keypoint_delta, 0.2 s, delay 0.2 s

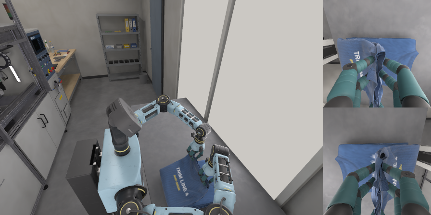R 247 787 454, -14 99 -4, -96 -15 -24, 3, tips 19 -5 131, 19 15 131, -19 12 132, -19 -8 132. L 208 787 612, -14 99 -4, 96 15 23, 3, tips 19 9 131, 19 -11 132, -19 -10 133, -19 9 132. Base. Camera 1810, 0 56 83, 100 -1 0

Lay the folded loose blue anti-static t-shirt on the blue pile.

R528521506495500500503501502t500515492i500478490m500473486r500525486 L529522507493498499501499501t500482492i500526486m500528485r500474485 B500500500
